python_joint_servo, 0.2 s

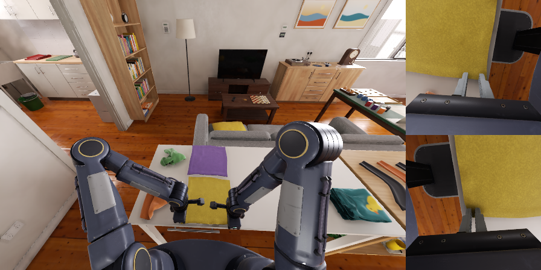R joints -22 43 -3 138 -71 17 0, 276 -112 866, 0 0 -100, 100 1 0, 7. L joints 24 56 48 137 -88 58 8, 283 111 873, 0 0 -100, -100 -1 0, 23. Torso joints 574. Base. Camera 56 5 1595, 75 4 -66, 5 -100 0
right.servo_j([-0.376, 0.745, -0.060, 2.408, -1.243, 0.305, -0.004])
right.gripper.move(0.007)
left.servo_j([0.421, 0.983, 0.837, 2.386, -1.541, 1.009, 0.144])
left.gripper.move(0.023)
torso.move(0.574)
base.move(0.000, 0.000, 0.000)

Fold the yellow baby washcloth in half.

right.servo_j([-0.377, 0.751, -0.065, 2.407, -1.248, 0.303, 0.001])
left.servo_j([0.422, 0.982, 0.839, 2.374, -1.530, 1.010, 0.127])
left.gripper.move(0.038)
